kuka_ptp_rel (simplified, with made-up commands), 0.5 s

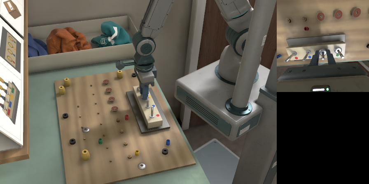R joints -60 27 3 132 -3 22 -2, 223 325 73, -1 -1 -100, 93 -36 -1, 26. Torso joints 517. Base. Camera -543 916 867, 63 -46 -63, -59 -81 0

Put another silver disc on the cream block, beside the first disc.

PTP_REL {A1 -0.07, A2 0.95, A3 -0.09, A4 -0.11, A5 -0.13, A6 -0.83, A7 0.11}
GRIP(19.7)
